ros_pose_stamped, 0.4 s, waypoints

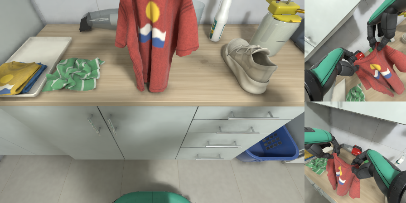R 511 -55 1202, 9 50 -86, 95 21 22, 0, tips 16 44 122, 24 57 125, 6 55 123, -11 43 56, -22 42 51. L 508 50 1203, 37 -5 -93, -91 16 -38, 0, tips 17 -45 122, 23 -62 124, 6 -55 126, -10 -43 56, -22 -42 51. Base. Head 0 46. Camera 132 0 1292, 60 0 -80, 0 -100 0
right_pose: {position: {x: 0.5108, y: -0.0545, z: 1.2022}, orientation: {x: -0.582, y: -0.770, z: -0.235, w: 0.118}}
right_gripper: {position: 0.0000}
right_thumb: {thumb_x: 0.0164, thumb_y: 0.0435, thumb_z: 0.1217}
right_index: {index_x: 0.0239, index_y: 0.0570, index_z: 0.1251}
right_middle: {middle_x: 0.0057, middle_y: 0.0545, middle_z: 0.1233}
right_ring: {ring_x: -0.0106, ring_y: 0.0434, ring_z: 0.0557}
right_little: {little_x: -0.0224, little_y: 0.0423, little_z: 0.0509}
left_pose: {position: {x: 0.5075, y: 0.0497, z: 1.2028}, orientation: {x: -0.632, y: 0.751, z: -0.141, w: 0.130}}
left_gripper: {position: 0.0000}
left_thumb: {thumb_x: 0.0174, thumb_y: -0.0453, thumb_z: 0.1225}
left_index: {index_x: 0.0232, index_y: -0.0616, index_z: 0.1240}
left_middle: {middle_x: 0.0056, middle_y: -0.0549, middle_z: 0.1255}
left_ring: {ring_x: -0.0098, ring_y: -0.0425, ring_z: 0.0562}
left_little: {little_x: -0.0222, little_y: -0.0422, little_z: 0.0508}
base: {forward: 0.0000, left: 0.0000, turn_left: 0.000}
head: {pan: 0.001, tilt: 0.801}

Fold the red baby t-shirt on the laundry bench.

right_pose: {position: {x: 0.5508, y: -0.0545, z: 1.1722}, orientation: {x: -0.583, y: -0.769, z: -0.236, w: 0.116}}
right_gripper: {position: 0.0002}
right_thumb: {thumb_x: 0.0174, thumb_y: 0.0554, thumb_z: 0.1167}
right_index: {index_x: 0.0221, index_y: 0.0491, index_z: 0.1217}
right_middle: {middle_x: 0.0054, middle_y: 0.0501, middle_z: 0.1209}
right_ring: {ring_x: -0.0098, ring_y: 0.0427, ring_z: 0.0563}
right_little: {little_x: -0.0220, little_y: 0.0423, little_z: 0.0509}
left_pose: {position: {x: 0.5475, y: 0.0498, z: 1.1728}, orientation: {x: -0.627, y: 0.760, z: -0.155, w: 0.064}}
left_thumb: {thumb_x: 0.0173, thumb_y: -0.0591, thumb_z: 0.1165}
left_index: {index_x: 0.0222, index_y: -0.0577, index_z: 0.1229}
left_middle: {middle_x: 0.0057, middle_y: -0.0453, middle_z: 0.1202}
left_ring: {ring_x: -0.0098, ring_y: -0.0426, ring_z: 0.0567}
left_little: {little_x: -0.0215, little_y: -0.0413, little_z: 0.0521}
base: {forward: -0.0003, left: -0.0005, turn_left: -0.001}
head: {pan: 0.009, tilt: 0.800}
